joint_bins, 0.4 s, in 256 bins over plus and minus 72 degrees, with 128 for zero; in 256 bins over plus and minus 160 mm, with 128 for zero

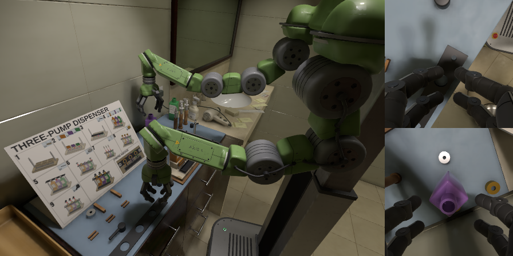R joints -2 42 23 46 124 142 76, 660 -182 185, 0 -1 -100, 65 76 -1, 65, tips 18 -41 147, 18 40 146, -18 41 146, -18 -41 146. L joints 5 -27 77 54 47 -129 53, 463 230 84, 0 -1 -100, -98 -19 0, 12, tips 18 14 146, 18 -14 147, -18 -14 146, -18 14 147. Torso joints 767. Base. Camera 287 656 650, 15 -84 -52, -97 -22 8

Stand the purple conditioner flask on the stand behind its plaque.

128 131 117 139 126 131 193 133 128 128 128 128 128 128 128 128 128 128 128 128 128 128 128 128 128 128 128 25 128 128 128 128 128 128 128 128 128 128 128 128 128 128 128 128
